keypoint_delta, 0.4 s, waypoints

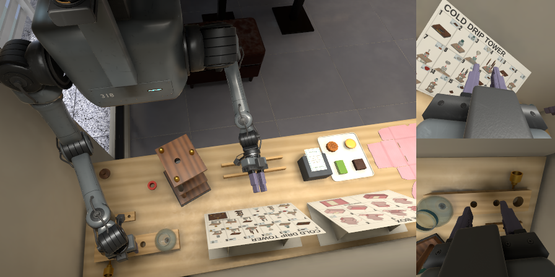R -304 995 -7, -6 98 -18, -95 -12 -30, 58. L 204 913 214, 16 13 -98, -87 -45 -20, 26. Base. Camera 1164, 0 90 43, 100 0 0

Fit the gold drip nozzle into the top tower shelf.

R414568422486501488481496516 L500500500 B500500500
